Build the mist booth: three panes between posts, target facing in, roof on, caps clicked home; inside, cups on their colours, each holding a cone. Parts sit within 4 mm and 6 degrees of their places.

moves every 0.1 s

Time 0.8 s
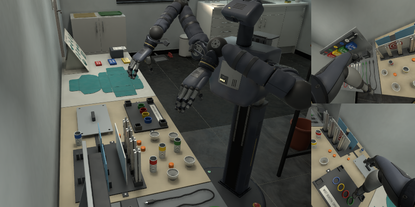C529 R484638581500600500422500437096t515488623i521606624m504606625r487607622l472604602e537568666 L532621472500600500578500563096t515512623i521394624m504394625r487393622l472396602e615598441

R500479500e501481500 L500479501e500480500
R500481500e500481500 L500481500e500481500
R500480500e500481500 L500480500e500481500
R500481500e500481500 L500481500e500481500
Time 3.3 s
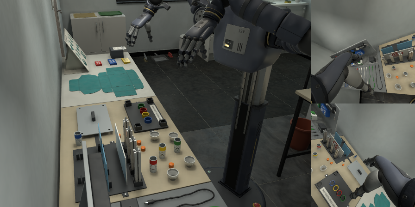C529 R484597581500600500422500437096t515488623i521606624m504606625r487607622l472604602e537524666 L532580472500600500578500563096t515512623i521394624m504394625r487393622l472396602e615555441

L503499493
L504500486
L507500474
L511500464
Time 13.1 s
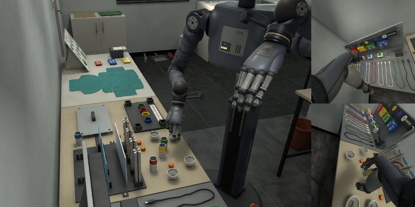C529 R528687513501600500477500403050t515515624i523579625m506579625r490540566l478539560e531650616 L559580402500600500571500571096t515512623i521394624m504394625r487393622l472396602e649564434

hold
hold
R498497500500503500500
R495495501500506500500
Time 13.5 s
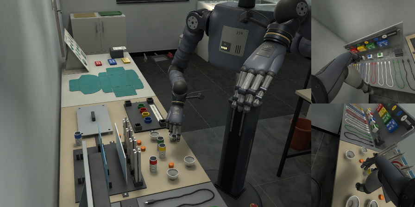C529 R528686513501600500475500403051t515514624i523580625m506579625r490540566l479539560e532650616 L559580402500600500571500571096t515512623i521394624m504394625r487393622l472396602e649564434

R492495501500510500500
R488495501500514501500
R486496501500517501500
R486498502500518500500
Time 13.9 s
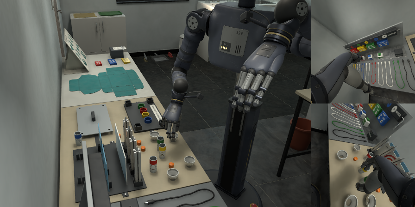C529 R523684513500600500456500410051t515514624i523580625m506579625r490540566l479539560e537652614 L559580402500600500571500571096t515512623i521394624m504394625r487393622l472396602e649564434

R486499502500518500500
R485500502500519500500
R485501502500519500500
R486501501500518501500
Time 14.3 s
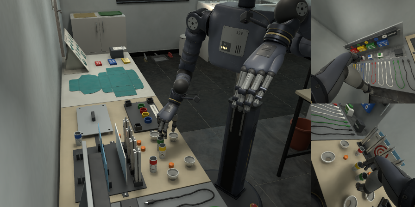C529 R516684514501600499433500426051t515514624i523580625m506579625r490540566l479539560e544654611 L559580402500600500571500571096t515512623i521394624m504394625r487393622l472396602e649564434

R486502501500517501500
R487504501500516500500e505502489
R490505501501513500500e497501493
R492505501501509501500e495500496
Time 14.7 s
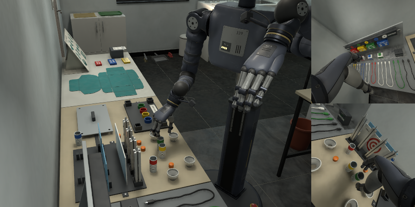C529 R511686514500600500417500444051t515514624i523580625m506579625r490540566l479539560e546655606 L560580402500600500571500571096t515512623i521394624m504394625r487393622l472396602e649564434

R496504501500505500500e497500498
R498502500500502500500
hold
hold
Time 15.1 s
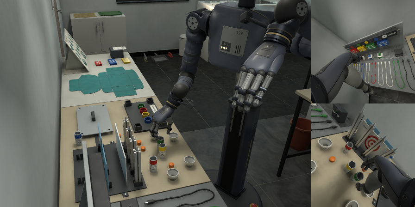C529 R510687515500600500415500448051t515514624i523580625m506579625r490540566l479539560e546655606 L560580402500600500571500571096t515512623i521394624m504394625r487393622l472396602e649564434

hold
R498504501
R495510502t500504501i500497500m500497501
R495515503t500505500i500498500m500499500r500500499l500500499
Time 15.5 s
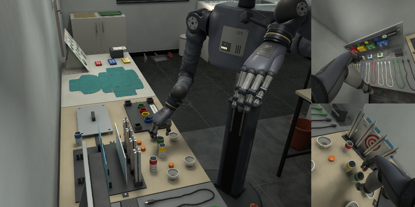C529 R508690515500600500415500448048t515515624i523578625m506578625r490540566l479539560e545655606 L559580402500600500571500571096t515512623i521394624m504394625r487393622l472396602e649564434

R497518502t500503500i500497500m500498500
R499517500t500505499i500497499m500497499
R500513500t500499500i500499500m501500500
R501507500t500499500m500499500r500500501l500500501
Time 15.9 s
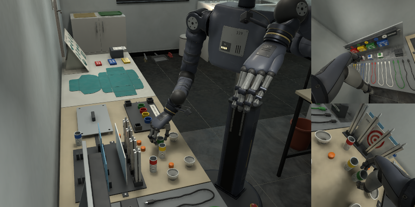C529 R508696515500600500415500448043t515519624i523576625m506576625r490540566l479539559e546655607 L559580402500600500571500571096t515512623i521394624m504394625r487393622l472396602e649564434

hold
hold
R500500501t500504500i500496500m500497500
Rt500511500i500488500m500489500
Rt500511500i500488500m500489500
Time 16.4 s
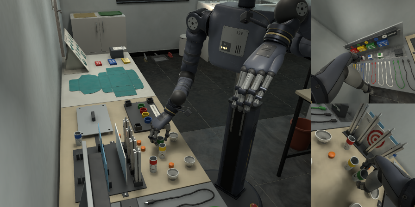C529 R508697515500600500415500448036t515521624i524572626m506572625r490540566l479539560e546655607 L559580402500600500571500571096t515512623i521394624m504394625r487393622l472396602e649564434

Rt500510500i500492500m500489500
Rt500499500i500499500m500501500
Rt501505499i500497499m500499499r500500499l500500499
Rt501512497i499494498m500496498r500500497l501500497
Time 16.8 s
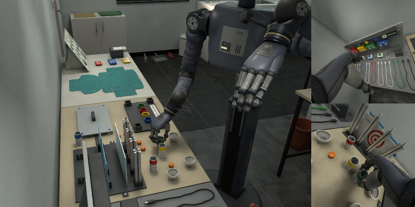C529 R508697515500600500415500448028t515525625i524567626m506568625r490540566l479539560e546655607 L559580402500600500571500571096t515512623i521394624m504394625r487393622l472396602e649564434

Rt501516496i499493498m500493498
Rt501514496i499493498m500494498r500500497
Rt502515496i499491498m500492497r500500497l501500497
Rr500500497
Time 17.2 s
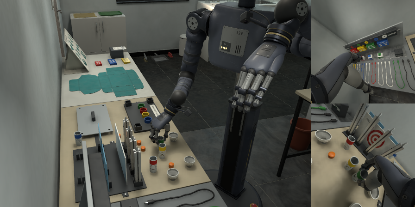C529 R508697515500600500415500448025t515527624i524566625m506567625r490540563l479539557e546655607 L559580402500600500571500571096t515512623i521394624m504394625r487393622l472396602e649564434

Rr500500497
Rr500500497l500500498
R500499500
R500492500t502515496r500501497l500500498
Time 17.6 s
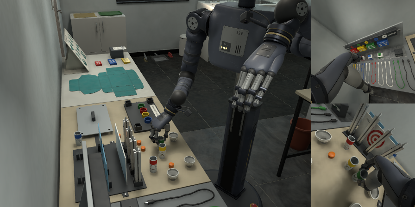C529 R508697515500600500415500448024t515526624i524565626m506566625r490540559l479539554e546655607 L559580402500600500571500571096t515512623i521394624m504394625r487393622l472396602e649564434

R499482501
R497473508500501500500
R495468519r499501499l500501499
R492470533500502500500e493494526
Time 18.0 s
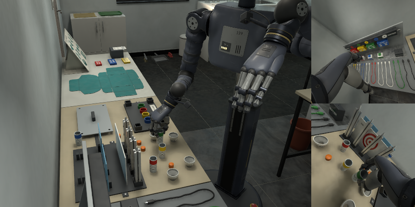C529 R507686519500600500414500449024t515526624i524565626m506566625r490541557l479540552e545654610 L559580402500600500571500571096t515512623i521394624m504394625r487393622l472396602e649564434

R488476544500503500500e493490536
R486484550500504500500r500502499l500501499e497486543
R486489551500504500500e499482546
R486493551500504500500e501478548
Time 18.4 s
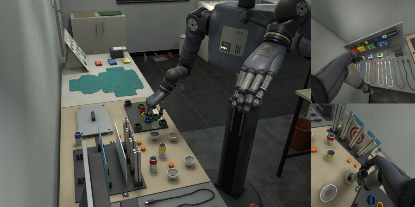C529 R501678540500600500412500453024t515526624i524565626m506566625r490542556l478541551e543648628 L559580403500600500571500571096t515512623i521394624m504394625r487393622l472396602e649564434

R486496552500504500500e503473548
R486498552501504500500
R486499552501504500500
R486501552500504500500
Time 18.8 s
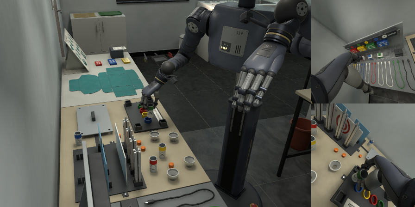C529 R494676563500600500409500459024t515526624i524565626m506566625r490543556l478541551e545635649 L559580402500600500571500571096t515512623i521394624m504394625r487393622l472396602e649564434

R486503553500505500500
R486504553500505500500
R486505552500504500500
R486506552501504500500e514465523
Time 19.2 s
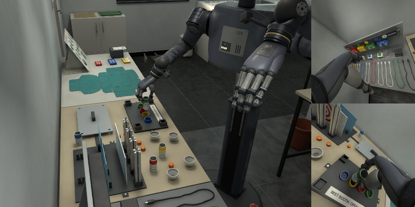C529 R488678586501600499406500465024t515526624i524565626m506566625r490543556l478541551e552618664 L559580403500600500571500571096t515512623i521394624m504394625r487393622l472396602e649564434

R486508551501504501500e519474515
R486510550500504501500e527488505
R488511547500504500500e529500498
R491512535e522507494
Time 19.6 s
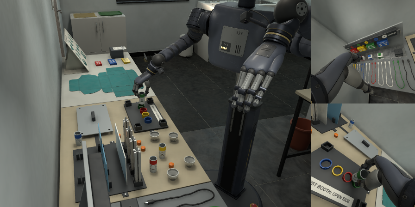C529 R482682608500600499405500470024t515526624i524565626m506566625r490543556l478541551e562611667 L559580403500600500571500571096t515512623i521394624m504394625r487393622l472396602e649564434

R495512522501502500500t503515496i498491497l500501500e515509493
R497508510e509509493
Re507509494
R500501500
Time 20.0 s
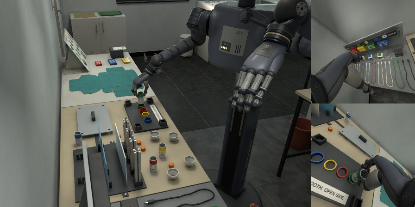C529 R480686614500600500404500472025t516526624i524565625m506566625r490543556l478542551e567615665 L559580403500600500571500571096t515512623i521394624m504394625r487393622l472396602e649564434

hold
hold
hold
hold
R501505499
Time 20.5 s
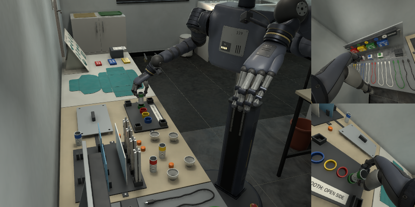C529 R480686614500600500404500472025t516526624i524565625m506566625r490543556l478542551e567615664 L559580403500600500571500571096t515512623i521394624m504394625r487393622l472396602e649564434

R501510499
R501512500
R501513500
R500513500
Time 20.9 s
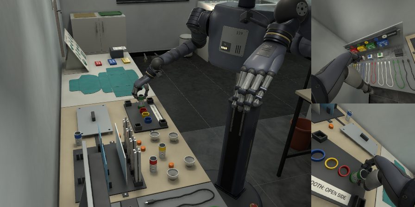C529 R481691613500600500404500472025t516526624i524565625m506566625r490543556l478542551e568618663 L559580402500600500571500571096t515512623i521394624m504394625r487393622l472396602e649564434

R500511499
R500506500
R500502500
hold
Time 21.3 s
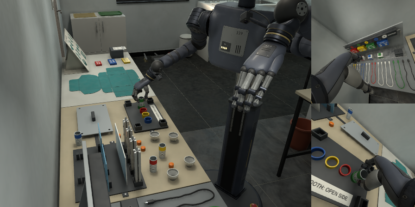C529 R481694613500600500404500472024t516526624i524565625m506566625r490543556l478542551e568620662 L559580402500600500571500571096t515512623i521394624m504394625r487393622l472396602e649564434

hold
Rt501512497i499493498m500495498
Rt500504499i500498499m500498499
Rt500499500i500501500m500501500
Rt500498500i500502500m500502500
Rt500497500i500503500m500503500
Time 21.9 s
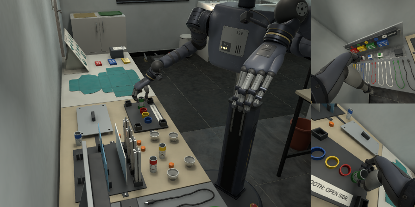C529 R481694613500600500404500472029t516524624i524567625m506568625r490543556l478542551e568620662 L559580402500600500571500571096t515512623i521394624m504394625r487393622l472396602e649564434

R500500500t500497500i500503500m500503500
hold
Rt500499500i500503500m500502500r500498502l500499501
Rr500497504l501498505
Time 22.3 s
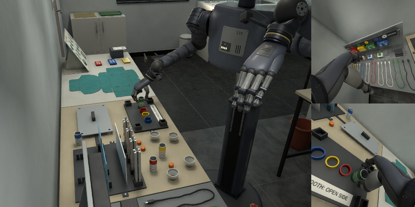C529 R481694613500600500404500472034t516522624i524571625m507571625r490542557l478542552e568620662 L559580402500600500571500571096t515512623i521394624m504394625r487393622l472396602e649564434

Rr500498506l500499503
Rl501498505
Rt499500500l500500503
Rr500500502
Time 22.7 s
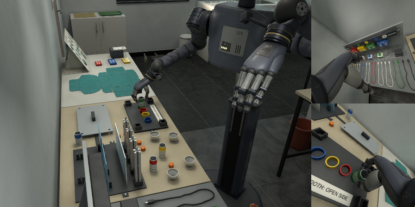C529 R481694613500600500404500472035t515522624i524572625m507571625r490540562l478540557e568620662 L559580403500600500571500571096t515512623i521394624m504394625r487393622l472396602e649564434

R500499500t499496500i500504500m500505500r500500502l500500502
R500492500t500496500r500500502
R500485500r500500502
R501478497500499500500r500500502l501500501
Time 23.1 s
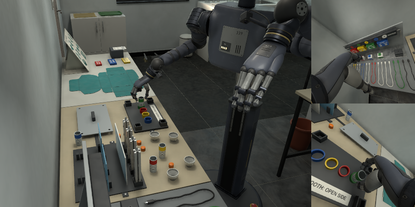C529 R481689613500600500404500472043t515518624i524576625m507576625r490540565l478540559e568618663 L559580403500600500571500571096t515512623i521394624m504394625r487393622l472396602e649564434

R503476491e504497501
R505481478500497500500e507512491
R508487464499495500500l500499501
R511492455500494500500
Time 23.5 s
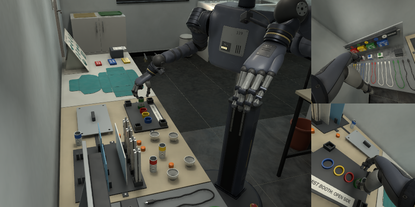C529 R484682601500600500406500467043t515518624i524576625m507576625r490540566l479539560e569621660 L560580403500600500571500571096t515512623i521394624m504394625r487393622l472396602e649564434

R513495451500493500500
R512496450500493500500
R512497450500493500500
R512498450500493500500
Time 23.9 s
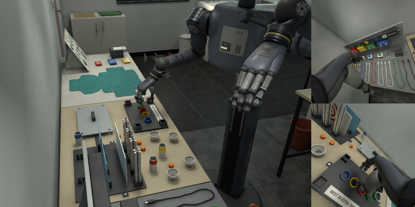C529 R489680580500600500410500457043t515518624i524576625m507576625r490540566l478539560e565632652 L559580403500600500571500571096t515512623i521394624m504394625r487393622l472396602e649564434

R513499451499494500500
R513499450499494500500
R513499450500493500500
R512500450500493500500
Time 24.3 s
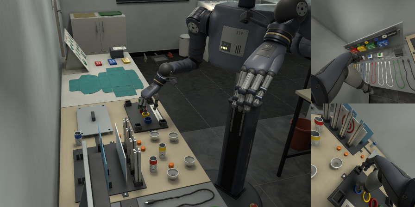C529 R495680558499600500415500448043t515518624i524576625m507576625r490540566l478539560e560643639 L559580402500600500571500571096t515512623i521394624m504394625r487393622l472396602e649564434

R512501450500493499500
R512501451500493499500
R513502451499493500500
R513502450499493500500e484512466
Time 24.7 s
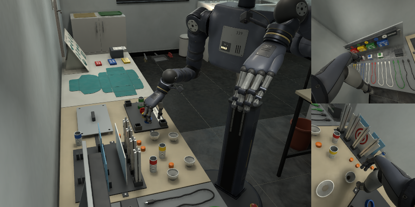C529 R501681536500600500420500439043t515518624i524576625m507576625r490540566l478539560e556651623 L559580402500600500571500571096t515512623i521394624m504394625r487393622l472396602e649564434

R513502450500493500500e479510467
R512503451500494500500e478507467
R512504451499494500500e474504469
R512505453499493500500e470501471
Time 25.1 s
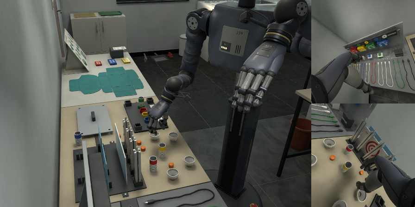C529 R507682514499600500427500432043t515518624i524576625m507576625r490540566l478539560e546654608 L559580402500600500571500571096t515512623i521394624m504394625r487393622l472396602e649564434

R511507457500494499500e474500472
R508510469500496499500e485500478
R505511481499497500500e491499489
R503507492e494499497
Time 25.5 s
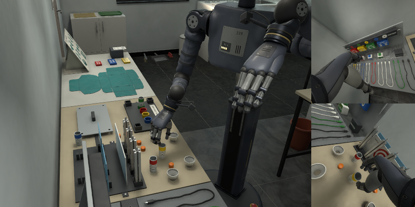C529 R510686502500600500431500428043t515518624i524576625m507576625r490540566l478539560e538654598 L559580402500600500571500571096t515512623i521394624m504394625r487393622l472396602e649564434

R500502499
R500501501
hold
hold
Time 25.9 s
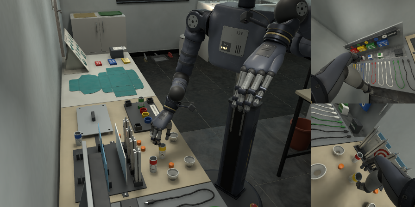C529 R510687502500600500431500428043t515518624i524576625m507576625r490540566l478539560e537654598 L559580403500600500571500571096t515512623i521394624m504394625r487393622l472396602e649564434

hold
R500505500
R500511501
R500516501
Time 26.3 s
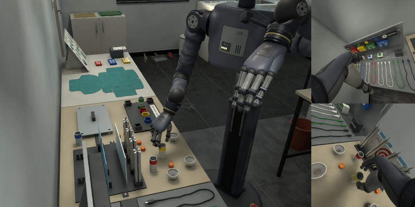C529 R510690502500600500431500428043t515518624i524576625m507576625r490540566l478539560e538654599 L559580402500600500571500571096t515512623i521394624m504394625r487393622l472396602e649564434

R500518501
R500517500
R500513500
R500507500
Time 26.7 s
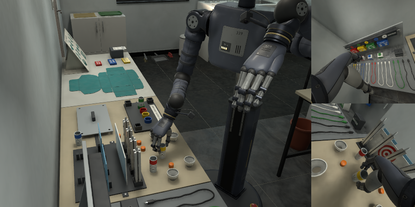C529 R510697502500600500431500428043t515518624i524576625m507576625r490540566l478539560e539654600 L559580402500600500571500571096t515512623i521394624m504394625r487393622l472396602e649564434

hold
hold
Rt500504500i499496500m500497500
Rt500512500i499488500m500489500
Ri500488500m500489500
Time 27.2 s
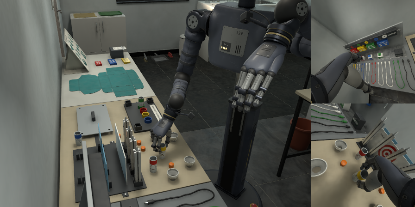C529 R510697502500600500431500428030t515524624i523568625m507570625r490540566l478539560e539654600 L559580402500600500571500571096t515512623i521394624m504394625r487393622l472396602e649564434

Rt500510500i500493500m500489500
Rt500503499i500499499m500500499l500500499
Rt501509497i499497498m499499498r500500497l501500497
Rt502515495i499494498m499496497
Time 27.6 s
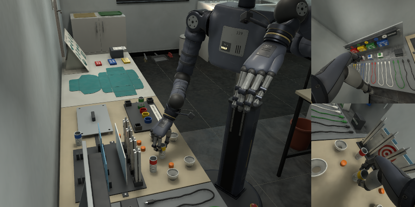C529 R510697502500600500431500428026t515527624i524567625m506568624r490540564l479539558e539654600 L559580402500600500571500571096t515512623i521394624m504394625r487393622l472396602e649564434

Rt502514496r500500497l501501497
Ri499492498m500493498r500500497l501501497
Rt501512497r500500497
Rr500500497l500500498
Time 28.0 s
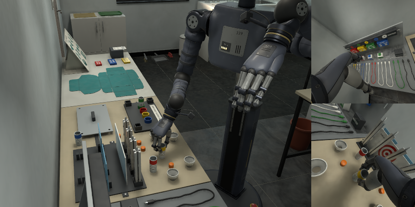C529 R510697502500600500431500428024t515528624i524567625m506568624r490540561l479540555e539654600 L559580402500600500571500571096t515512623i521394624m504394625r487393622l472396602e649564434

Rr500500497l500500498
hold
R500498500r500501498l500501498
R500492501
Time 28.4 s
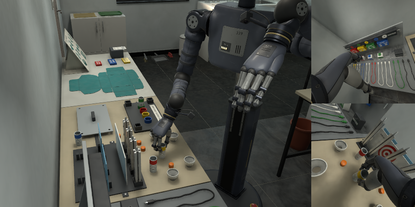C529 R510696502500600500431500428024t515528624i524567625m506567624r490540558l479540553e539654600 L559580402500600500571500571096t515512623i521394624m504394625r487393622l472396602e649564434

R499485504
R497479514r500501498l500501499
R494476527
R491478539
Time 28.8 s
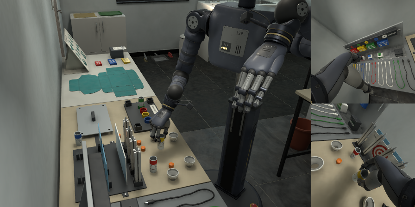C529 R508687510500600499431499428024t515528624i524567625m506567624r490541556l478541551e537654605 L560580402500600500571500571096t515512623i521394624m504394625r487393622l472396602e649564434

R489482546r499502499l500501499
R488487549
R488490549e491480549
R488493549e491476550
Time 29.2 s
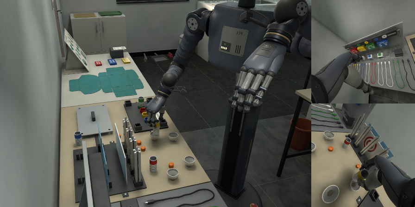C529 R502681531500600499431499428024t515528624i524567625m506567624r490543556l478542551e534647625 L559580403500600500571500571096t515512623i521394624m504394625r487393622l472396602e649564434

R488495549e494471550
R488496550
R488497550
R488499550
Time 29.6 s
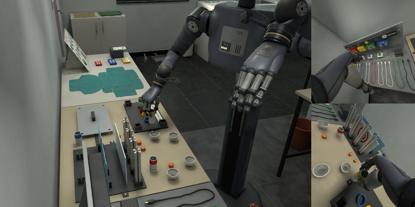C529 R497680553500600499431499428024t515528624i524567625m506567624r490543556l478542551e532632648 L559580403500600500571500571096t515512623i521394624m504394625r487393622l472396602e649564434

R488500550t500513496
R488502550
R488504550
R488506548
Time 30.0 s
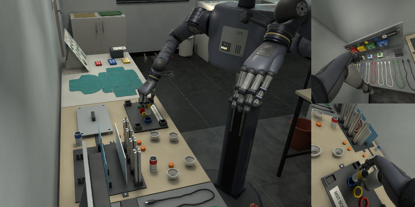C529 R491681575500600499431499427024t515528623i524566625m506567624r490543556l478542551e534612665 L559580403500600500571500571096t515512623i521394624m504394625r487393622l472396602e649564434

R489508544
R492512533
R496513520
R498509509
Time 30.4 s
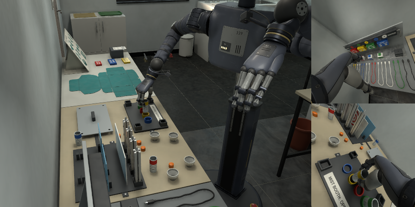C529 R488685587500600499431499427024t514528623i524566625m506567624r490543556l478542551e537602670 L559580403500600500571500571096t515512623i521394624m504394625r487393622l472396602e649564434

hold
R501501500
hold
hold
